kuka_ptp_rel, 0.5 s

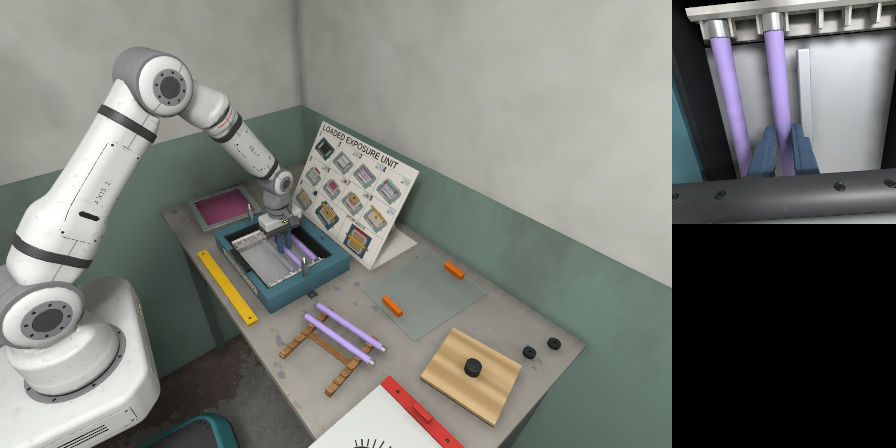R joints -20 42 105 0 32 -76, 556 181 36, 1 0 -100, -99 -11 -1, 15. Torso joints 531. Base. Camera 273 -589 735, 40 68 -61, 86 -52 -1

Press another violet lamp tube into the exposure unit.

PTP_REL {A1 -0.04, A2 1.31, A3 -0.28, A4 -0.02, A5 -0.93, A6 0.06}
GRIP(0.0)
